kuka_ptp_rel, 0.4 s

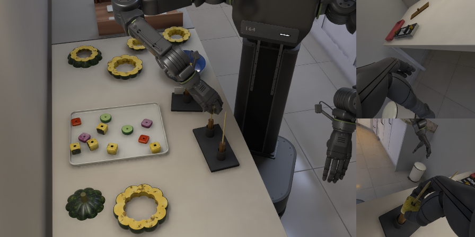R joints 83 58 -93 115 109 -50 -15, 420 -114 940, -27 12 -96, 40 92 0, 25, tips 14 20 104, 21 57 106, 5 58 105, -9 36 47, -18 35 43. L joints 51 65 -64 119 41 -66 57, 502 260 886, 0 0 -100, -100 0 0, 81, tips 13 10 103, 18 -89 104, 3 -90 105, -11 -90 102, -24 -88 86. Torso joints 705. Base. Camera 1397 91 1850, -68 -22 -70, -31 95 0

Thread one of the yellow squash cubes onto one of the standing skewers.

R: PTP_REL {A1 -2.68, A2 -0.99, A3 -2.23, A4 -1.80, A5 -1.45, A6 3.25, A7 -2.30}
R: GRIP(9.6)
L: PTP_REL {A1 0.06, A2 0.04, A3 0.04, A4 0.06, A5 0.09, A6 -0.07, A7 -0.02}
